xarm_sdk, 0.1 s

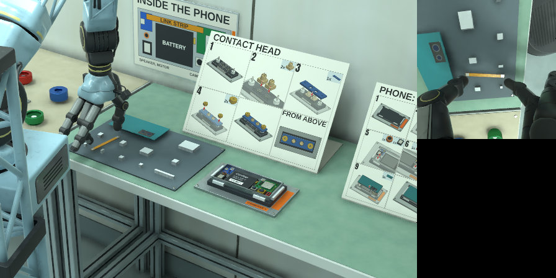R 643 1 45, 0 0 -100, -89 45 0, 78, tips 0 -52 176, 30 125 157, 0 49 178, -30 125 157. Camera -920 -647 975, 85 19 -49, 24 -97 3
arm.set_servo_cartesian([642.6, 1.4, 44.6, -179.9, -0.2, -116.5])
arm.set_gripper_position(434)
arm.move_thumb(0.0, -51.9, 175.7)
arm.move_index(30.3, 124.5, 157.2)
arm.move_middle(0.0, 49.1, 177.6)
arm.move_ring(-30.3, 124.6, 157.0)

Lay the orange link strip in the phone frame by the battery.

arm.set_servo_cartesian([642.3, 0.9, 42.5, -179.9, -0.2, -116.6])
arm.set_gripper_position(432)
arm.move_thumb(0.0, -51.9, 175.8)
arm.move_index(30.3, 124.0, 157.5)
arm.move_middle(0.0, 49.3, 177.7)
arm.move_ring(-30.3, 124.6, 156.9)
